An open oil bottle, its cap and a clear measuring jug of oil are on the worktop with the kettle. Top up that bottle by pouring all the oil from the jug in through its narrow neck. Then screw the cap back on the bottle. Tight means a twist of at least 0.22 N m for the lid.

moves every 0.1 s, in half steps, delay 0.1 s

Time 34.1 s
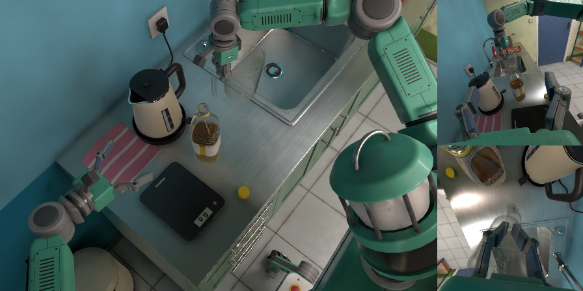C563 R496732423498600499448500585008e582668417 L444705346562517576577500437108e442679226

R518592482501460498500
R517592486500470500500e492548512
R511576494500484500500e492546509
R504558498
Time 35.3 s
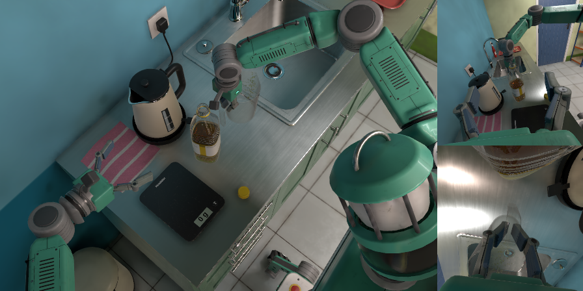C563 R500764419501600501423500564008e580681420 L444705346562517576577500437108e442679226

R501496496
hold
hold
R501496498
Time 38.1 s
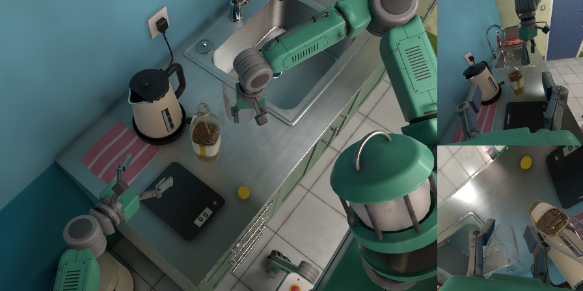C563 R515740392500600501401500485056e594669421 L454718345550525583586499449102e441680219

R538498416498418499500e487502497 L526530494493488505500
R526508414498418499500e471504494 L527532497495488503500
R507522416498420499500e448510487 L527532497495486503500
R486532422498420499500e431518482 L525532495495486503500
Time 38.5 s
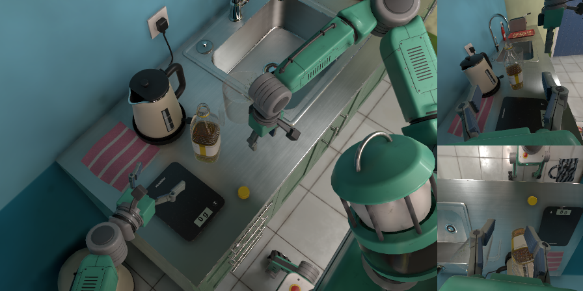C563 R524741375500600501428501430056e592669421 L459725344541530586591499458102e441681217

R465544436498420499500e422530480 L524532494495488503500
R452554451498420499500e422536477 L522530496495488503500
R455566464499420502500e432544478 L524528497495488503500
R463576473499420502500e443552483 L524524497496488502500
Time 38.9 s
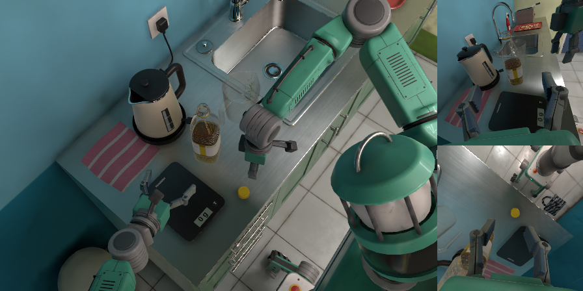C563 R517750361501600501480501402056e576674416 L464733343531534589594500467102e441683216

R479584485499428502500e458560490 L521522497496492502500
R492588493499442502500e471558494 L518518497499494502500
R500578500499466502500e484552500 L516512500
R504558501 L513510500
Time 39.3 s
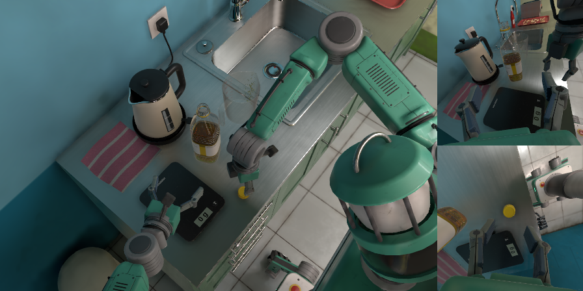C563 R511771356501600500536500407056e566688413 L469739343524537590597500474102e440688217

R504528501500498503500 L507502501499500502500
hold
hold
hold
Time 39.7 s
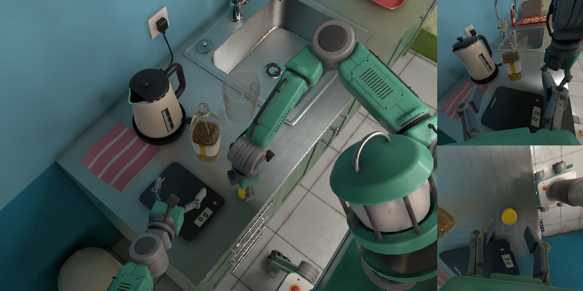C563 R511777356500600500539500408056e565690413 L469740343524537590597500474102e440688217

hold
hold
R502496501 L504496498
R503496503 L506494500
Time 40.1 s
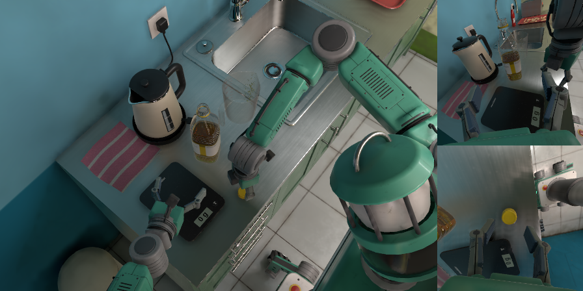C563 R511777356500600500538500408056e565690413 L469740343524537590597500474102e440688217

hold
hold
hold
R502508501
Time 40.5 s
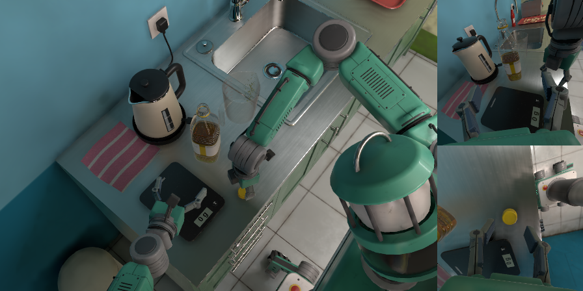C563 R511777357500600500538500408056e566690413 L470740343524537590597500474102e440688217

R502520501
R504532501
R504540501e491532495
R504538501e493532496
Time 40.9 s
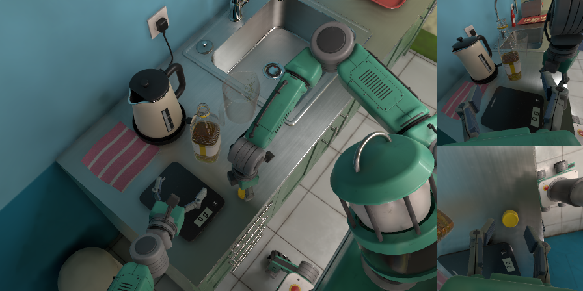C563 R511781357500600500538500408056e565692413 L470740343524537590597500474102e440688217

R503530500500500500500e494524498
R501522498e494518498 L503494500
R503520500
R503510500
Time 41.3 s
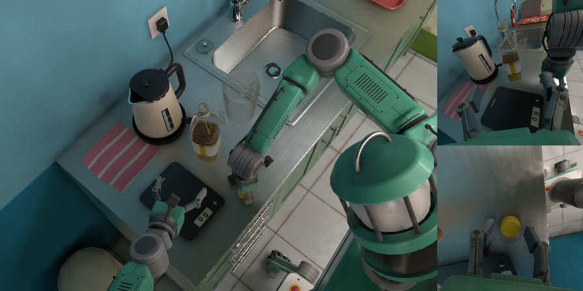C563 R511789357500600500538500408056e564697413 L470740343524538590597500474102e440688217

R503502500
hold
R503496500500500500474
hold
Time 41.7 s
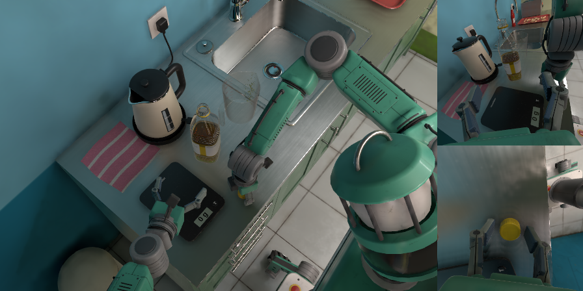C563 R511790357500600500538500408056e563698412 L469740343524537590597500474102e440688217

hold
hold
hold
hold
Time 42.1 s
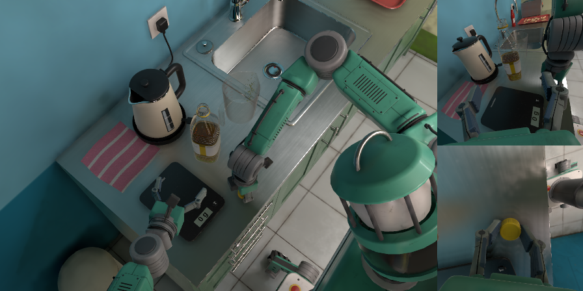C563 R511790357500600500538500408036e563698412 L469740343524537590597500474102e440688217

R503494500500500500492
R503476500
R502452501
R500426503500506500500e512462505
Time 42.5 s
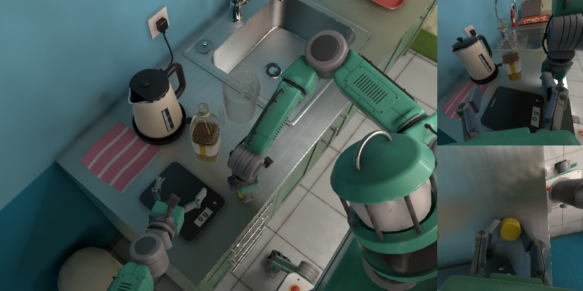C563 R511788357500600500538500408036e564697412 L469740343524537590597500474102e440688217

R498408506500514500500e518456507 L504498501
R496402510500526500500e519452506 L508504515
R492406512500532500500e516454503 L511508533
R491412513500536500500e516454500 L517520551
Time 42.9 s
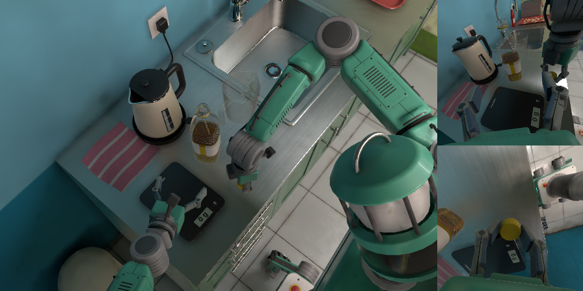C563 R510770359500600500528500404036e567686414 L470740344524537590597500474102e440689218

R488412516500536500500e514458499 L522522564
R489410519500536500500 L524526571
R490410518500536500500 L522526572
R490412518500536500500 L524528571
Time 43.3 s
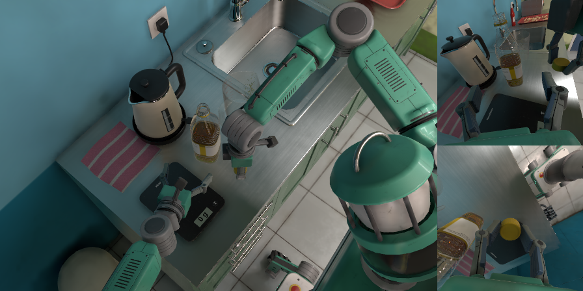C563 R507751362500600500502500400036e571676414 L473745357524538589596500474102e440694232

R488412516500536500500e509466492 L524526571
R487412518500536500500 L524526571
R485414521501536498500 L524526571
R479416527501536498500 L521524568
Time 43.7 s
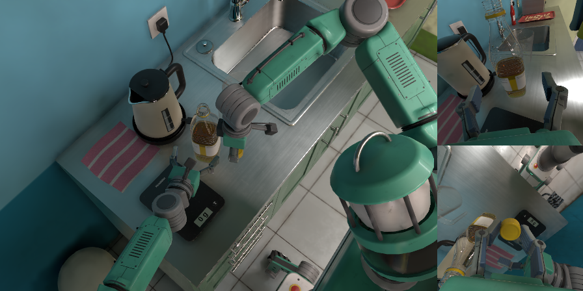C563 R504733366500600500474500403036e575667413 L478752373524538589596500474102e444701248

R473422535500536500500e498476487 L519524564
R464438545500534500500e491490489 L515520553
R454456556500534500500 L513516543
R447474565502534501500 L509512529
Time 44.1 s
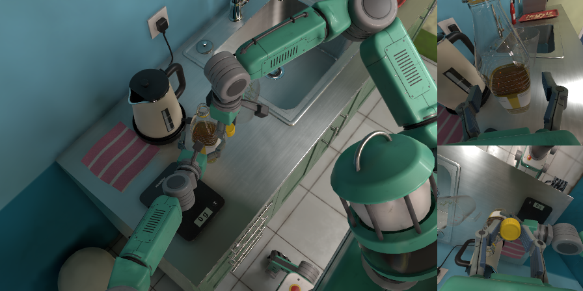C563 R498717374500600500449500414036e575660410 L482758387524538589596500474102e449707262

R444490568502530501500 L507506519500500500472
R449504559502520501500 L505500510
R458512548e465526491
R476520527e476528498
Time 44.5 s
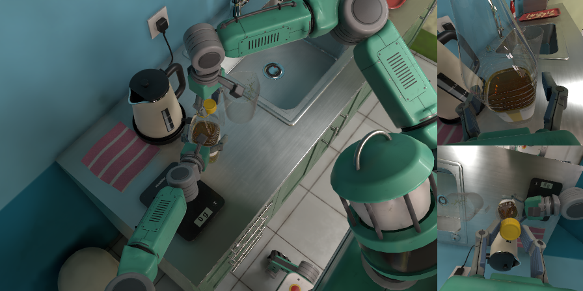C563 R487714389501600499432500427036e570661407 L483760393524538589596500474102e452708267

R492524509
R500514500
hold
L501496496500500500495
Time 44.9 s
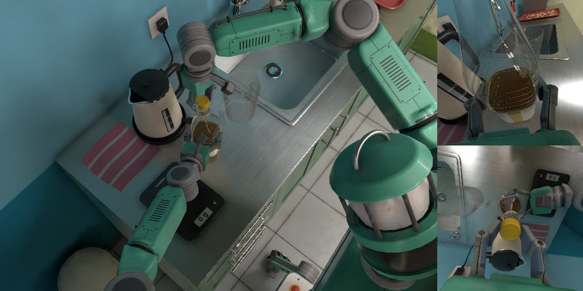C563 R483719393500600500432500427036e567664407 L483760393524538589596500474077e452708267

hold
hold
hold
hold
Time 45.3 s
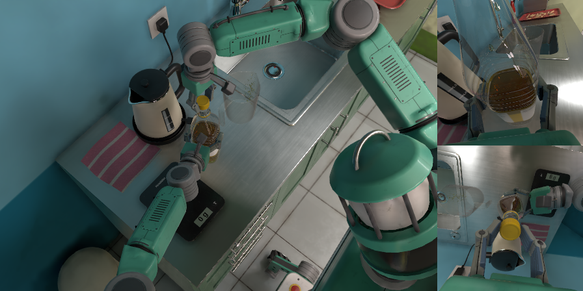C563 R483718393500600500432500427036e568664407 L483760393524538589596500474077e452708267

hold
hold
hold
hold
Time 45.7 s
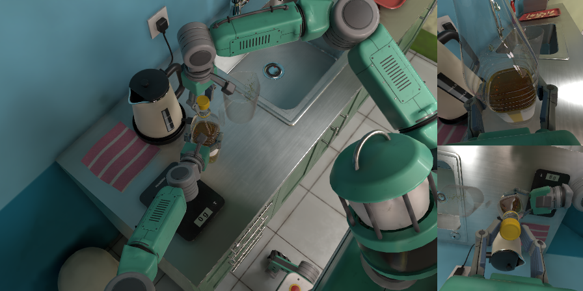C563 R483718393500600500432500427036e568664407 L483760393524538589596500474077e452708267

R501496493 L501496493
R501496490
hold
L500496494
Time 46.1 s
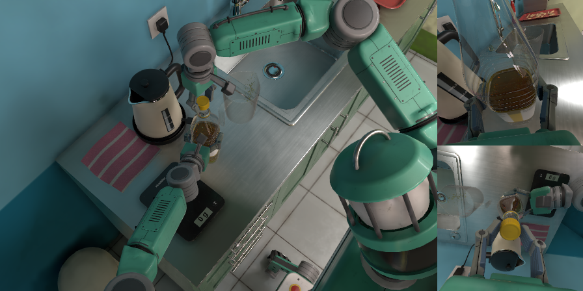C563 R483718393500600500432500427036e567664407 L483760393524538589597500474077e452709267

hold
hold
R502500494
R504502490
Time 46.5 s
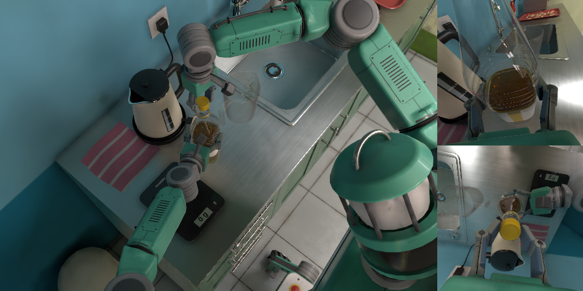C563 R483718392500600500432500427036e567664407 L483760392524538589596500474077e452708266

R502504491
R502504494
R501506496
R500508497
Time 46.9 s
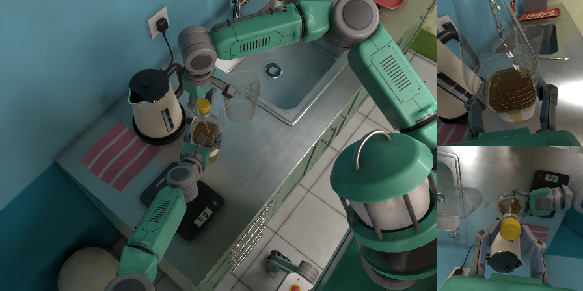C563 R483720391500600500432500427036e567664407 L483760392524538589596500474077e452708266

R501506496
hold
R501498496
R501500496
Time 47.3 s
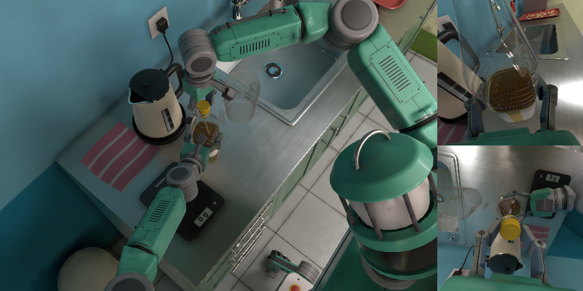C563 R483722391500600500432500427036e567665407 L483760392524538589596500474077e452708266

hold
R503500497 L501496496
R500504497
R500506497
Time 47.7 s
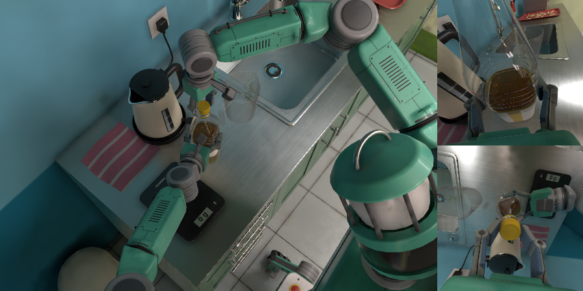C563 R483722391500600500432500427036e567665407 L483760392524538589596500474077e452708267

R501510496
R501512496
R501514496
R501516496
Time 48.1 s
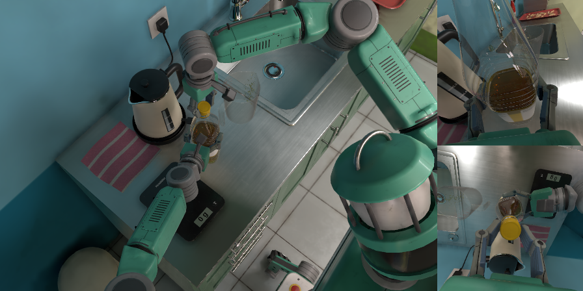C563 R483723391500600500432500427036e567665407 L483760392524538589597500474077e452708267

R501516496
R501518496
R500518497
R500518497
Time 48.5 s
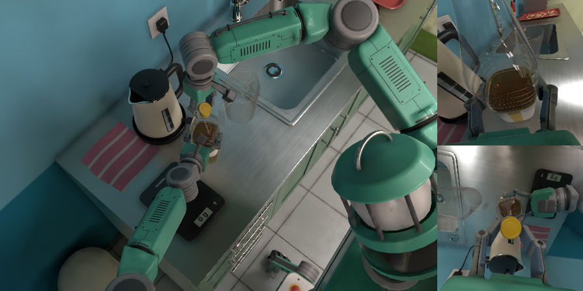C563 R483723391499600501432500427036e567666407 L483760392524538589597500474077e452708267

hold
hold
R500512497
R500506497
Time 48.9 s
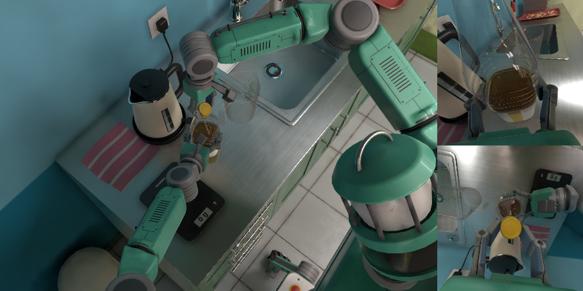C563 R483723391499600500432500427036e567666407 L483760392524538589597500474077e452708267

R500500497
R501496496500500500509
R501494496
hold
